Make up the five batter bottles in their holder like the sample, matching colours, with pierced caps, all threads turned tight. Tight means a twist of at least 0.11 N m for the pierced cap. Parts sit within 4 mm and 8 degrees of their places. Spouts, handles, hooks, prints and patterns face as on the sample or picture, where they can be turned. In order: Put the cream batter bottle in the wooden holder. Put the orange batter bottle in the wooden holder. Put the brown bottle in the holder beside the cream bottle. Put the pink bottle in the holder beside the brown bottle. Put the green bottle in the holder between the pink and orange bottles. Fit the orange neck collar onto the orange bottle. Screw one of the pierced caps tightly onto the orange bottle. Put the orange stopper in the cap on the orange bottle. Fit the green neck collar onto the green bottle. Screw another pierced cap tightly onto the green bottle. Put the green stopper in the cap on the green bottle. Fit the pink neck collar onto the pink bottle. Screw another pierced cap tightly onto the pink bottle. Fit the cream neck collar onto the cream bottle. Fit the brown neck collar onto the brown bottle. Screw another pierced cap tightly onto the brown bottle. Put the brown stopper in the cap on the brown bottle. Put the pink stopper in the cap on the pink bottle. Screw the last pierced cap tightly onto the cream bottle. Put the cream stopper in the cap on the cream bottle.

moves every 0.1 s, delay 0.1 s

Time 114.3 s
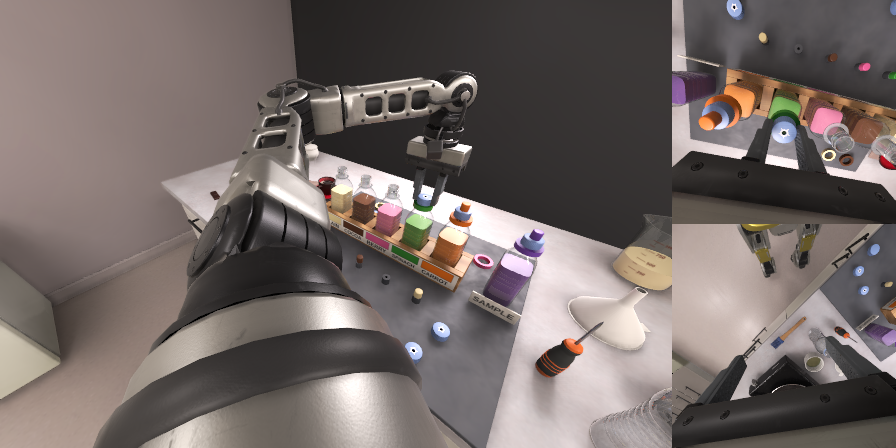C536 R582527231500600500472500596110e576487161 L556573364500600500436500577033e485527355 E574537

hold
L499500500500502500500
hold
L499500500500501500515
hold
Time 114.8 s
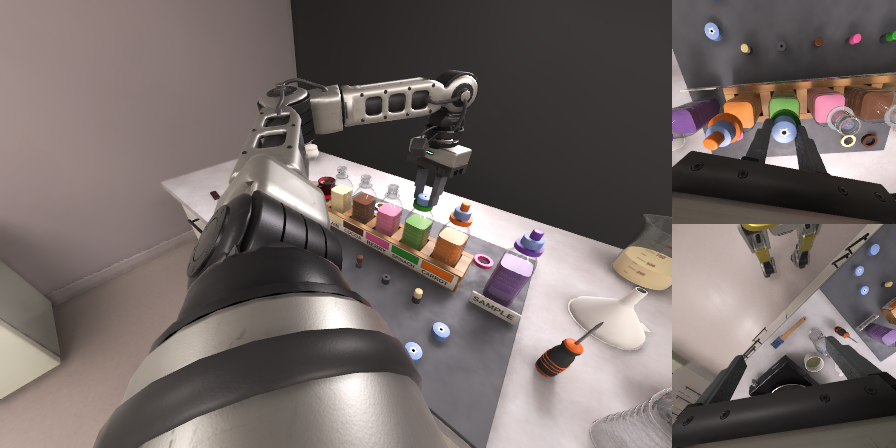C536 R582527231500600500472500596110e576487161 L556573364500600500449500586034e485527355 E574537

hold
hold
L500499500
L500493500500498500500
L497486501500496500500
L485481504500492500500
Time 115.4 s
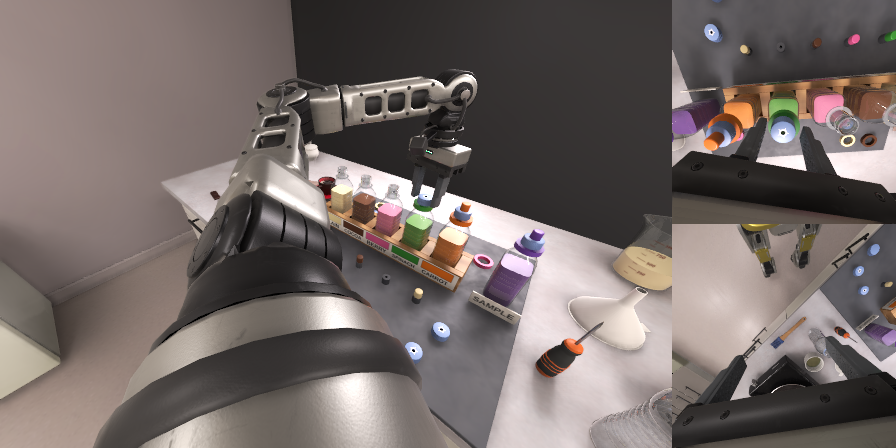C536 R582527231500600500472500596110e576487161 L556571364500600500448500585047e485526355 E574537

L472481507500487500500
L460492510500484500500
L454505512500483501500
L452514513500482501500e469540492
L453519512500482500500e468533488
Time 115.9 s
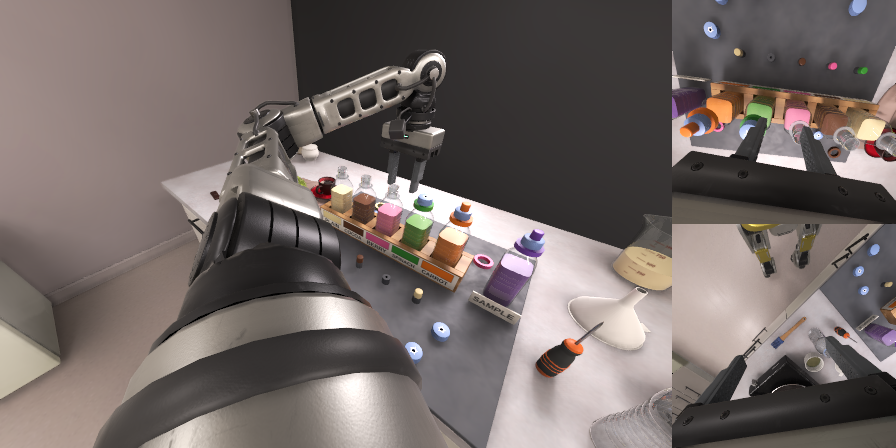C536 R582527231500600500472500596110e576488160 L538567369501600500427500569047e471542353 E574537

L452521512500482501500e465526484
L453520513500482501500e466521482
L453521513500483501500e468519480
L454523512500483501500e471519479
L457525511500483500500
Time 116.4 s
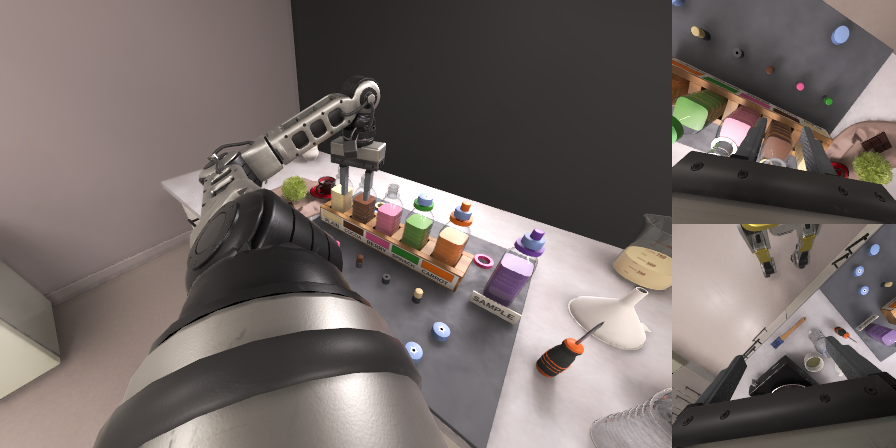C536 R582527231500600500472500596110e576487161 L512578376500600500409500541047e453554343 E574537

L459529510500482500500
L464535509500482500500
L470540508500483501500
L480539506500485501500
L489533503501488500500
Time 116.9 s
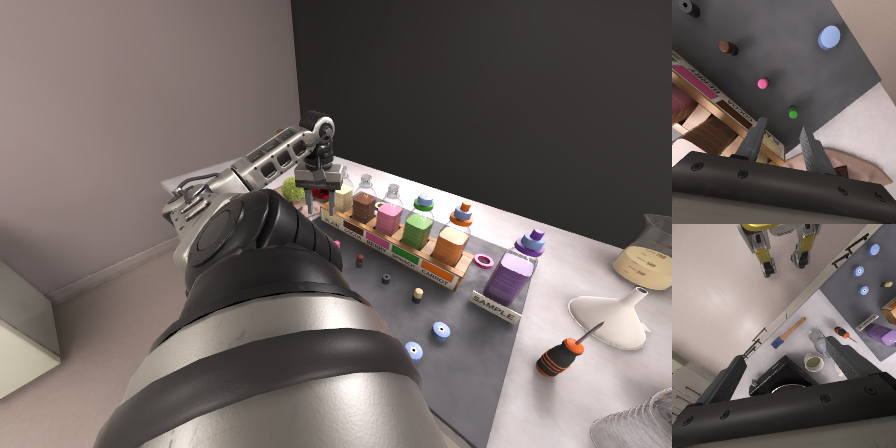C536 R582527231500600500472500596110e576487161 L493596381500600499400500510047e443563332 E574537

L495522501501492500500
L499512500500496500500
L500505500500498500500
L500502500
hold
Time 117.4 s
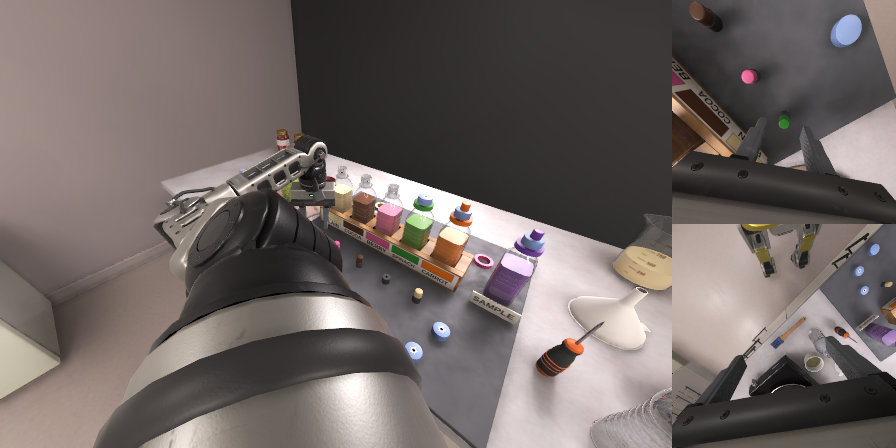C536 R582527231500600500472500596110e576487161 L491605381500600500400500499047e442565330 E574537

hold
hold
L500506500
L500512500
L500514500
L501512500
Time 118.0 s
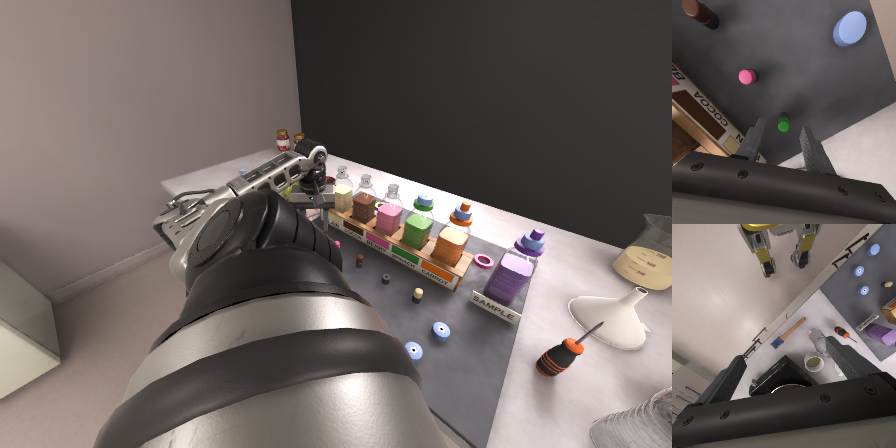C536 R582527231500600500472500596110e576487161 L491609381500600500400500499047e442566329 E574537

L500507500
L500503500
hold
hold
L500500500500500500460
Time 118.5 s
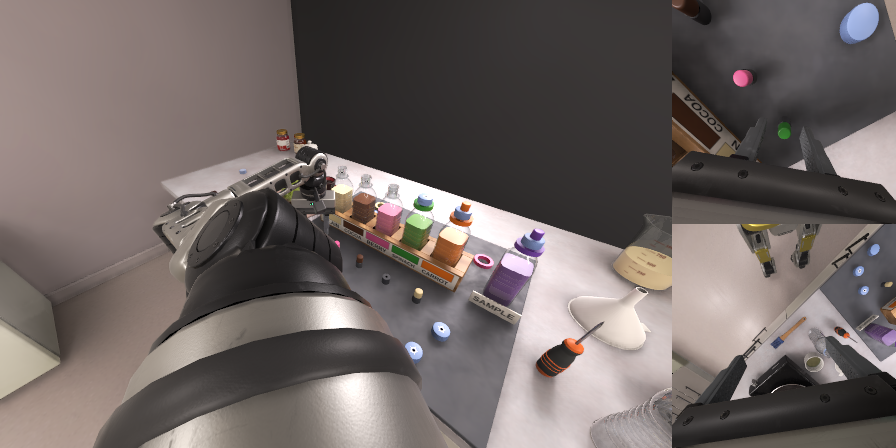C536 R582527231500600500472500596110e576487161 L491611381500600500400500499047e442566329 E574537

L500500500500500500460
L500500500500500500460
L500500500500500500484
L500498500
L500491500
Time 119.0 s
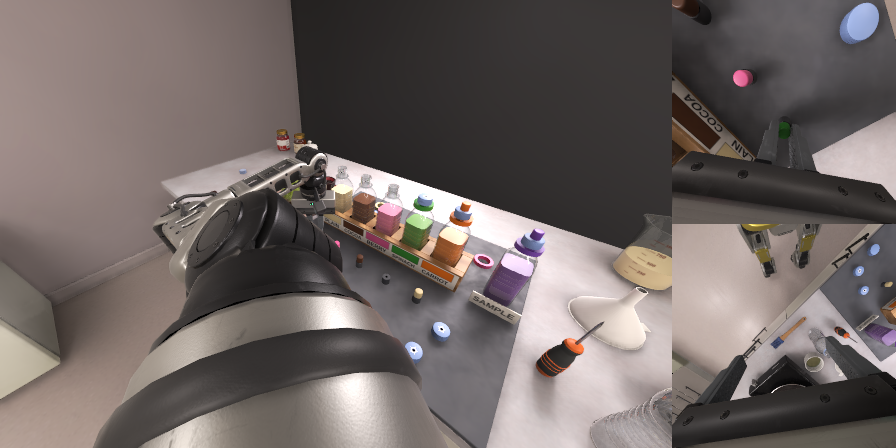C536 R582527231500600500472500596110e576487161 L491611381500600500400500499015e442566329 E574537

L501482500500499500500
L504469499500494500500
L508458498500488500500
L517454496500484500500
L526456493500483500500
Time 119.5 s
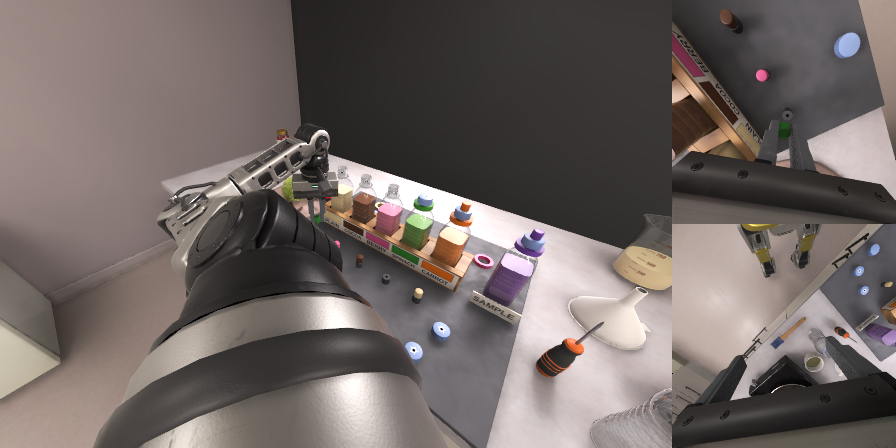C536 R582527231500600500472500596110e576487161 L495593380500600500401500483015e445563334 E574537

L534460491500482501500e520481524
L539464490499482500500e519473524
L543469489499482500500e523471524
L545473488500482500500e526474522
L546475488500482500500
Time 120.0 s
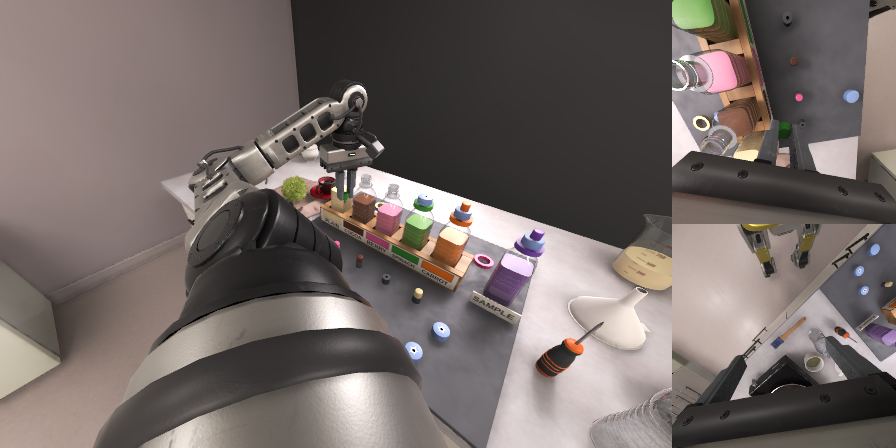C536 R582527231500600500472500596110e576487161 L516575375499600500412500452015e457550346 E574537

L547476488500481499500
L547475488500481499500
L547476487500482499500
L548478487500482500500
L548482488500482500500
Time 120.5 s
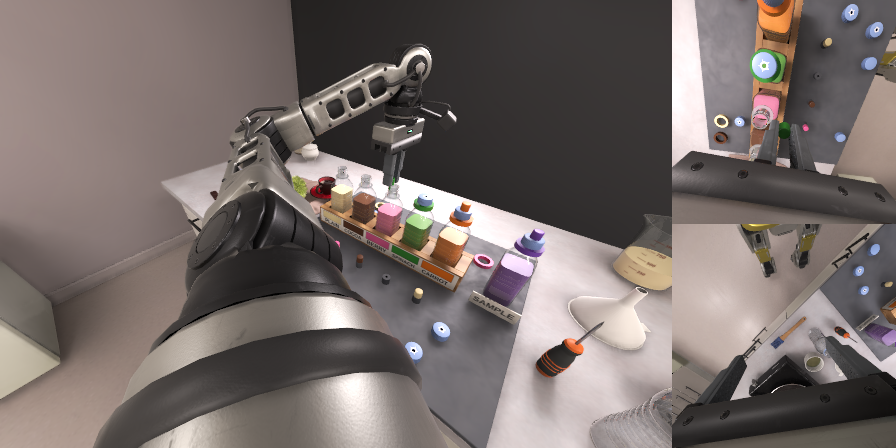C536 R582527231500600500472500596110e576487161 L542562368499600500433500426015e477534354 E574537

L543491489500484499500e531470502
L534501491500487499500
L520506495500491499500
L508509498500495500500
L501506500
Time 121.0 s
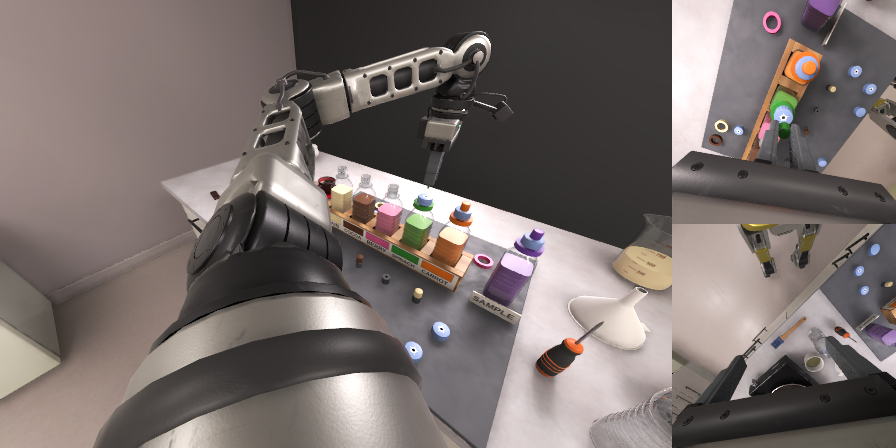C536 R582527231500600500472500596110e576487161 L557562364500600500450500413015e488525355 E574537

Le497496499
hold
hold
L500501500
hold
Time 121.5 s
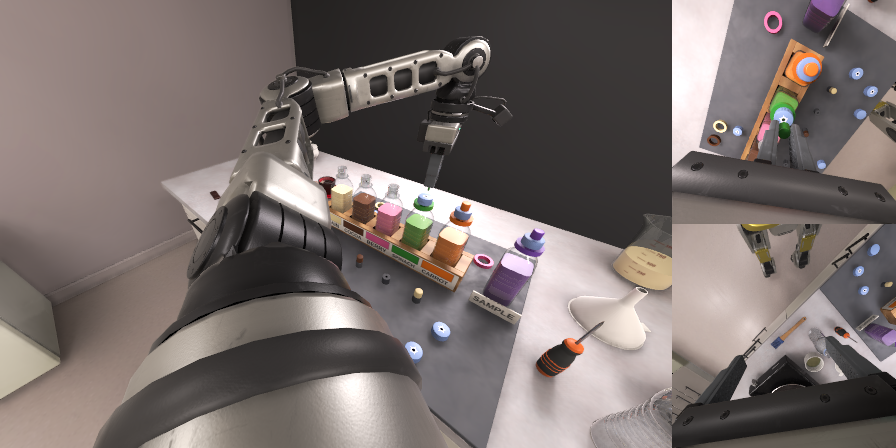C536 R582527231500600500472500596110e576487161 L557562364500600500450500413015e487524355 E574537

hold
hold
L500503501
L499507501
L499510501
L500511500
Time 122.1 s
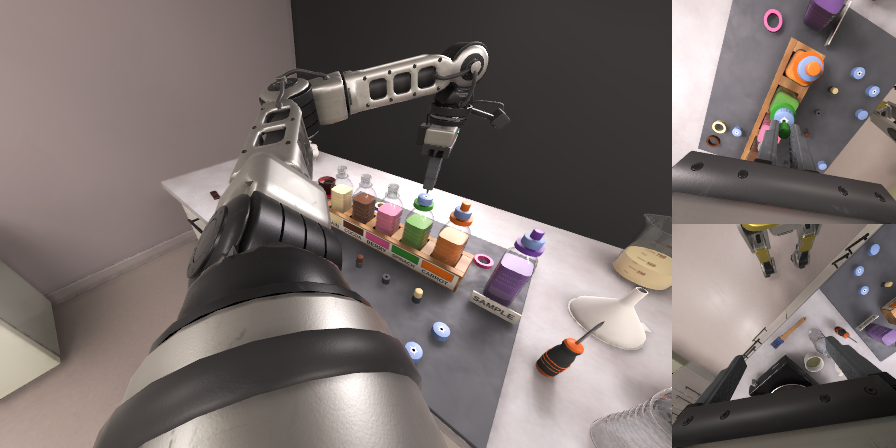C536 R582527231500600500472500596110e576487161 L556565364500600500450500413015e487524355 E574537

L500510500
L500512500
L500514501
L500513501
L500509500
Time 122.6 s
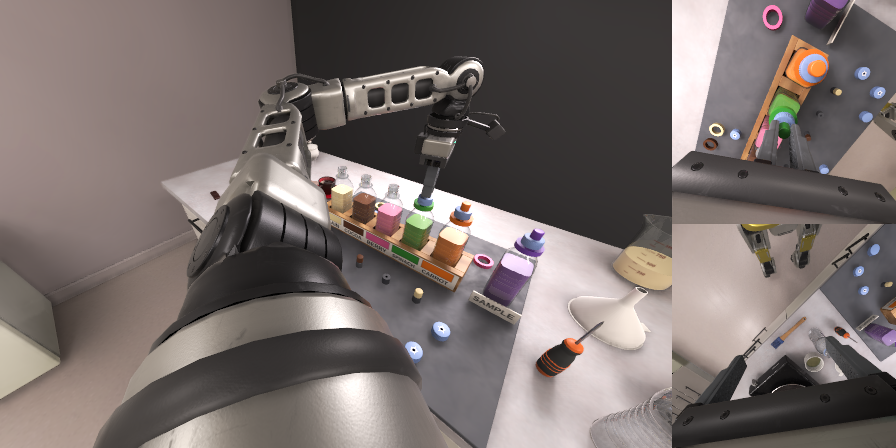C536 R582527231500600500472500596110e577487161 L557569364500600500450500413015e486526355 E574537

L500506500500499500500
hold
hold
L500508501
L500509501
L500507501
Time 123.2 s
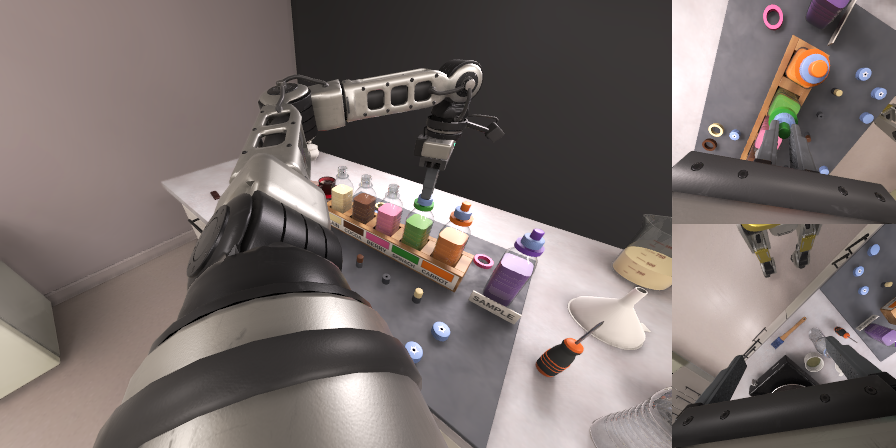C536 R582527231500600500472500596110e577487161 L557569364500600501451501413015e486526355 E574537

L500504501
L500501501
L500498500
L500499500
L500500500
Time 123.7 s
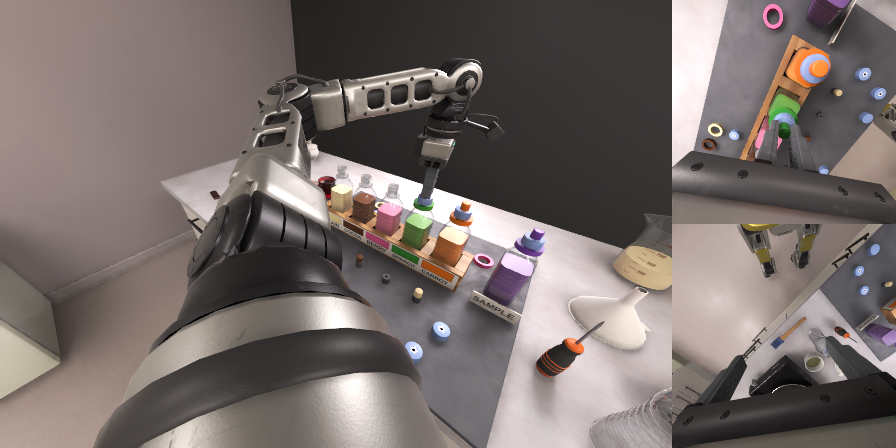C536 R582527231500600500472500596110e576487160 L556569364500600500451500413015e486526355 E574537

L500501500
hold
hold
L500501500500500500521
hold
hold
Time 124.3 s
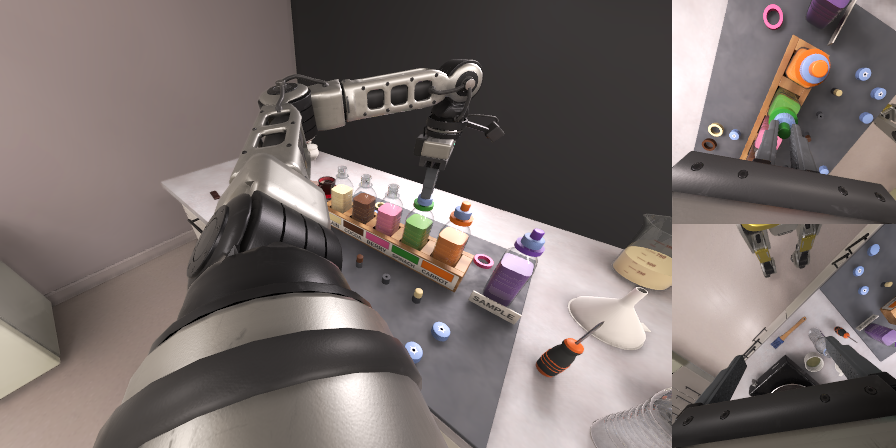C536 R582527231500600500472500596110e576487161 L556569364500600500451500413036e486526355 E574537

hold
L500495500
L500487500
L500479500
L500474500
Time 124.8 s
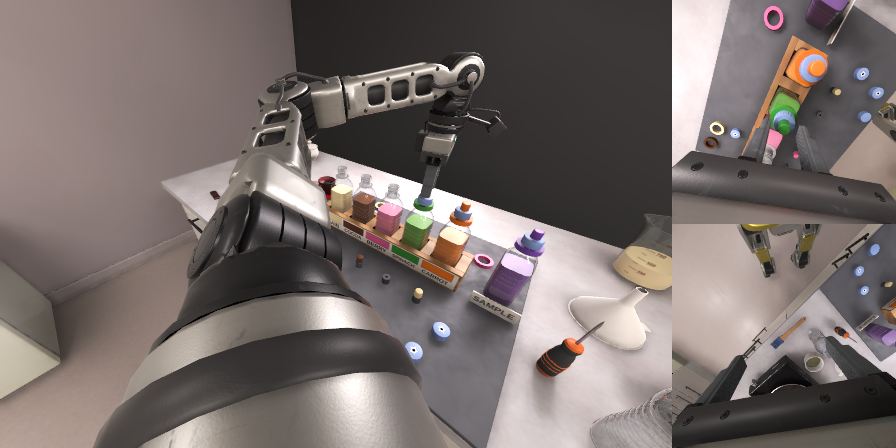C536 R582527231500600500472500596110e576487161 L556564364500600500451500413036e486524355 E574537

L500479500
L500490500
L500498500
hold
hold
B500500496
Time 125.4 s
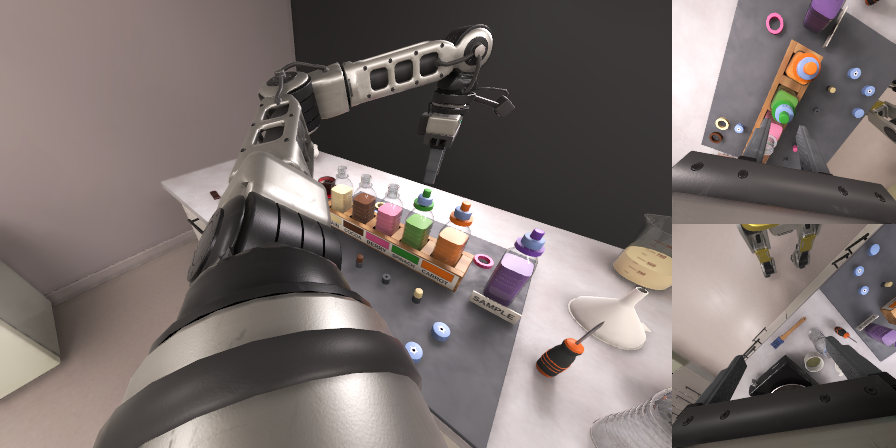C536 R582527231500600500472500596110e576487161 L556559364500600500451500413036e487522354 E574537

B500500482
L501500500 B500500464
B500500449
R501500498 L502500498 B500500440
L501500499 B500500439
